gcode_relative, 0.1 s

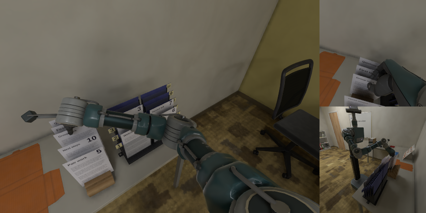R 626 68 294, 10 30 -95, 99 -15 5, 4, tips 15 33 124, 16 61 126, 6 44 74, -10 40 66, -21 39 60. Base. Camera 126 -45 769, 62 -38 -69, -52 -86 0

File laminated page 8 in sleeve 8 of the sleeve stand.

G91 G1 X0.0 Y0.0 Z0.0 A0.0 B0.0 C0.0 S3.9
